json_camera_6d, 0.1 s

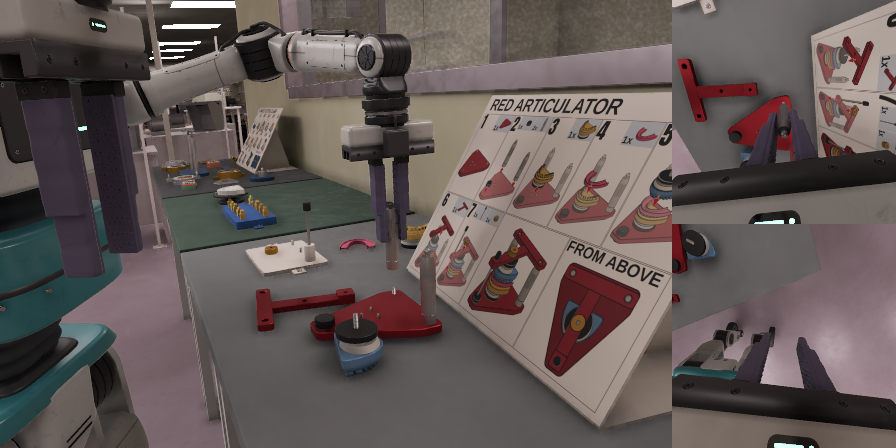R -170 17 372, 6 97 25, -13 26 -96, 43. L 86 13 781, 7 96 26, 96 -13 23, 19. Base. Camera 1238, -7 -97 -25
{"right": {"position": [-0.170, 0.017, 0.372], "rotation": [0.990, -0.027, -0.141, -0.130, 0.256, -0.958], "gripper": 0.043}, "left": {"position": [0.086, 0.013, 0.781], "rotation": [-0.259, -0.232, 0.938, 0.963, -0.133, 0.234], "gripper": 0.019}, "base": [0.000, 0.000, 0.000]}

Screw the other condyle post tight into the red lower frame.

{"right": {"position": [-0.170, 0.017, 0.372], "rotation": [0.989, -0.028, -0.142, -0.130, 0.256, -0.958], "gripper": 0.043}, "left": {"position": [0.086, 0.026, 0.784], "rotation": [-0.258, -0.229, 0.939, 0.964, -0.130, 0.233], "gripper": 0.015}, "base": [0.000, 0.000, 0.000]}
